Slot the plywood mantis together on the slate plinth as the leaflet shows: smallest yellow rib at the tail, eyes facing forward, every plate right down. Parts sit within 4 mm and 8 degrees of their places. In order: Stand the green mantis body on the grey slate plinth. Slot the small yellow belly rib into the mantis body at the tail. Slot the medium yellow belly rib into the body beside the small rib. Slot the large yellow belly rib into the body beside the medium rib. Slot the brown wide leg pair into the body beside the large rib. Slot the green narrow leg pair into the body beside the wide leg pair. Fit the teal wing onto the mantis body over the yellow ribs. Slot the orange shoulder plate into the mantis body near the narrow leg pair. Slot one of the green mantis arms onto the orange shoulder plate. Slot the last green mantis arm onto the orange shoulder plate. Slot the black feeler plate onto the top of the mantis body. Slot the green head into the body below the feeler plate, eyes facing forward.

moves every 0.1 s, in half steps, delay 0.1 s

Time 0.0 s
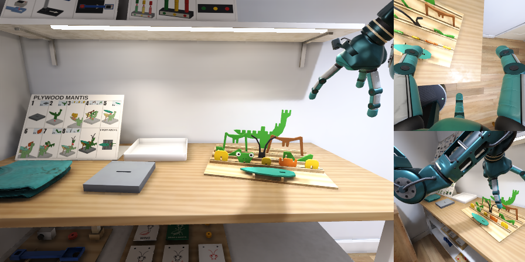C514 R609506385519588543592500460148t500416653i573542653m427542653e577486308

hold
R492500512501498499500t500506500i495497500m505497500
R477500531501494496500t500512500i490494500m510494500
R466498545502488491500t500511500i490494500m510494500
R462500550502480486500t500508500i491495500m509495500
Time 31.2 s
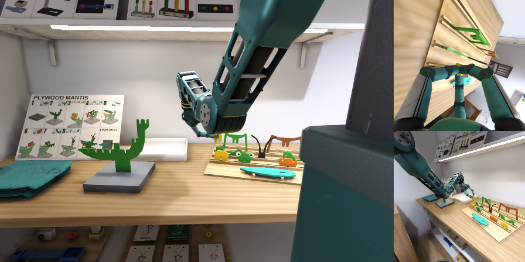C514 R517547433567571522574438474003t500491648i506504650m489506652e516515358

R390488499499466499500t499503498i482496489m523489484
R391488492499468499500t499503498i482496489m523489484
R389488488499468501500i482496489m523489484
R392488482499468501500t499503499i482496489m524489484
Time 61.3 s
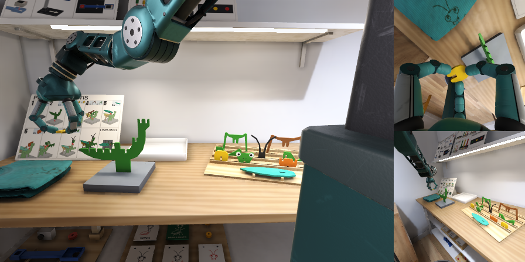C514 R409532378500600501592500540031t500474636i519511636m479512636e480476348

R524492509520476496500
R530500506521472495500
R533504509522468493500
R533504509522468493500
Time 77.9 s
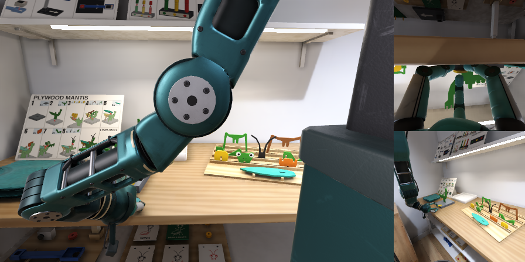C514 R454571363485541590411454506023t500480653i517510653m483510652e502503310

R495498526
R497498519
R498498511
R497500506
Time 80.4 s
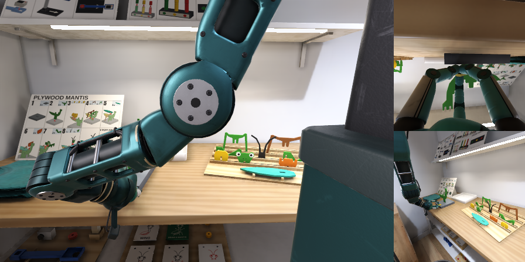C514 R453566368485542590411455507002t500493652i506503652m487507651e505504312

R489462503492514517500
R476470508490518523500
R468476511490522526500
R465478514490524529500
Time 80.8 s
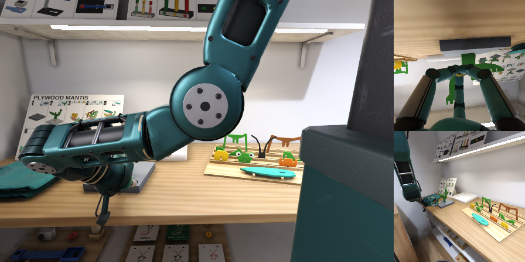C514 R451559369488545589418446517002t500493652i506503652m487507651e506505313

R464480516488524527500
R462480517487524529500
R461480519487524529500
R463480520487524529500
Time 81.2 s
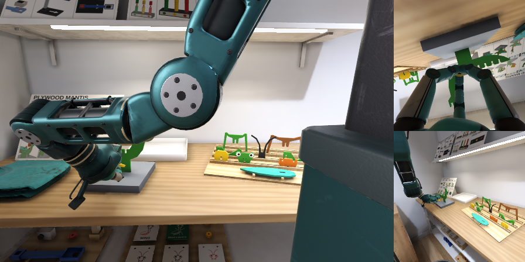C514 R444555372494550586434433534002t500493652i506503652m487507651e500501316

R464478521487524526500
R464478521487524526500
R464476521487526526500
R464474521486526527500
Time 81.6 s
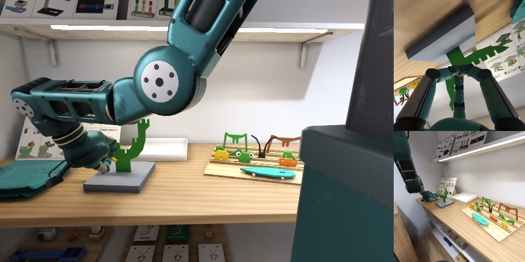C514 R436550376498557582456426550002t500493652i506503652m487507651e493497321

R463472523486526527500
R464470524487526526500
R466468523487526526500
R467466524485524525500
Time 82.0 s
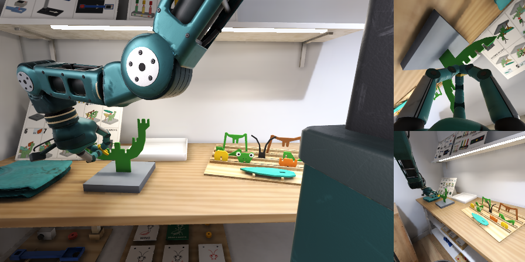C514 R429545380502565576481425564002t500493652i506503652m487507651e487492326

R467464524484524526500
R468464525484526526500
R468462525485526525500
R468460525484526523500
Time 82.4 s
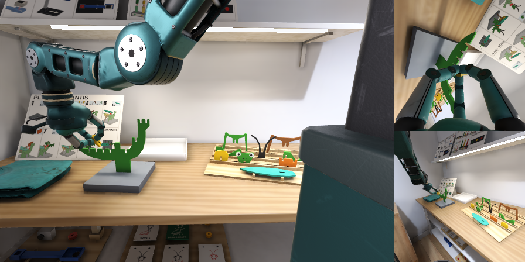C514 R422538385503573568507432573002t500493652i506503652m487507651e483487333

R468458525483526525500
R468458525483526525500
R471462525484524523500
R475466524485522522500
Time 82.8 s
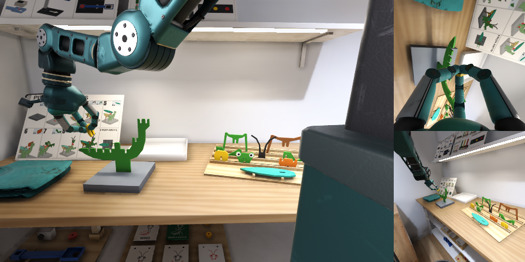C514 R416530390502581559533444576002t500493652i506503652m487507651e479480339

R481476521487518518500
R484486515489514515500
R489502509492510509500
R495510506496506507500
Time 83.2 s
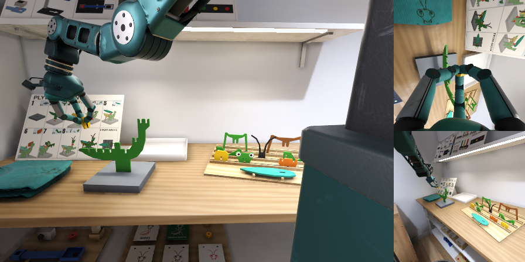C514 R411525394499586551549456575002t500493652i506503652m487507651e477475345

hold
R500504500
hold
hold
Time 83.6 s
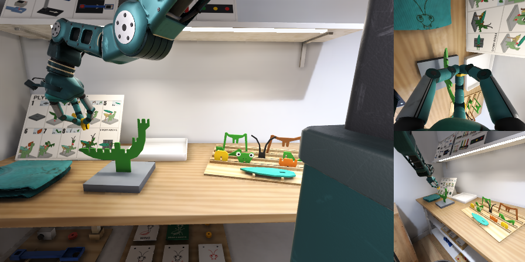C514 R410526395497587550553459574002t500493652i506503652m487507651e478475345

R500500500
R500510500e499506501
R501526501e499522501
R501542501e499536501
R500552500e500542500
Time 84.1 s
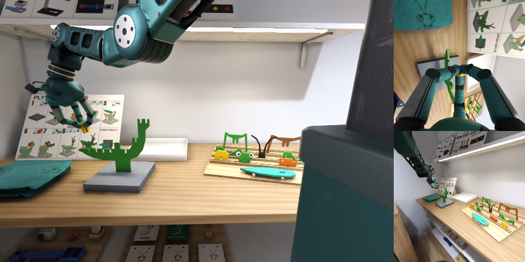C514 R410530395497587550553459574002t500493652i506503652m487507651e478477345

R500548500e499540501
R500540500e499538501
R500532500500500500500e499538501
R500520500e499536501
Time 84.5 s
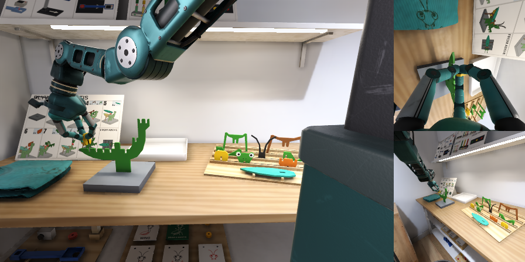C514 R410540395497587550553459574002t500493652i506503652m487507651e478485345

hold
R500500500
hold
hold
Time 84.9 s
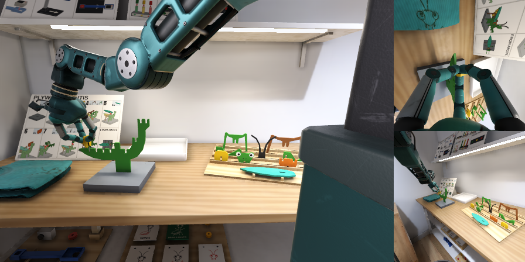C514 R410541395497587550553459574002t500493652i506503652m487507651e477490345

hold
R501502501499500501500
R503502503497498503500
R506500503497496506500
R506500503496496507500
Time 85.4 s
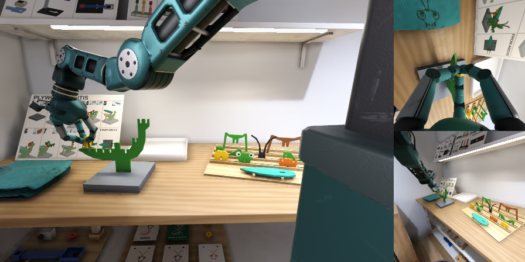C514 R410542395496587549553460575002t500493652i506503652m487507651e478490346

R506500503497496506500
R503502503496498504500
R501508501
R500514500
